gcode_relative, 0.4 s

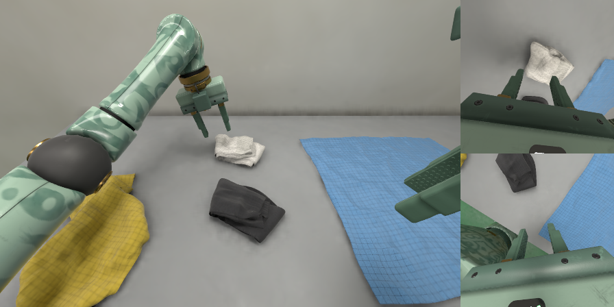R 398 -199 338, 18 20 -96, 71 -71 -2, 40. L 698 37 227, -1 -29 -96, 7 -96 28, 52. Base. Head 0 40. Camera 274 0 499, 76 0 -64, 0 -100 0

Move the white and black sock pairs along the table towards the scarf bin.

T2 G91 G1 X4.2 Y-6.4 Z-7.8 A0.1 B-1.4 C-3.6 S51.9
